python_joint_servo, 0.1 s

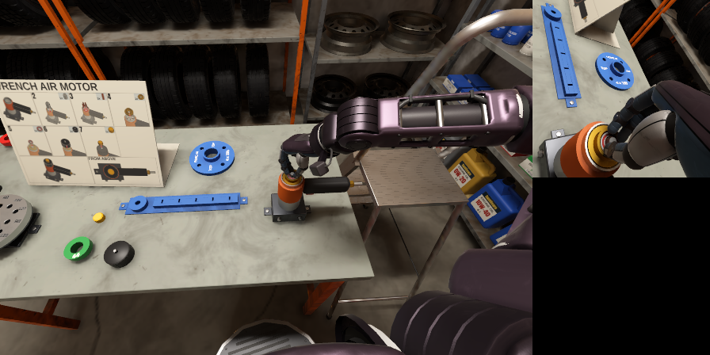R joints 113 68 -122 131 65 -46 44, 424 -171 178, -3 3 -100, 87 49 -1, 8, tips 13 29 105, 20 50 105, 5 49 105, -8 34 55, -18 33 50. Torso joints 719. Base. Camera 122 -24 583, 59 -17 -79, -28 -96 0
arm.servo_j([1.971, 1.189, -2.138, 2.292, 1.143, -0.800, 0.769])
arm.gripper.move(0.008)
arm.move_thumb(0.013, 0.029, 0.105)
arm.move_index(0.020, 0.050, 0.105)
arm.move_middle(0.005, 0.049, 0.105)
arm.move_ring(-0.008, 0.034, 0.055)
arm.move_little(-0.018, 0.033, 0.050)
torso.move(0.719)
base.move(0.000, 0.000, 0.000)

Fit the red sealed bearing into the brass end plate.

arm.servo_j([1.984, 1.186, -2.132, 2.292, 1.165, -0.807, 0.759])
arm.gripper.move(0.014)
arm.move_thumb(0.013, 0.022, 0.104)
arm.move_index(0.020, 0.055, 0.105)
arm.move_middle(0.005, 0.056, 0.105)
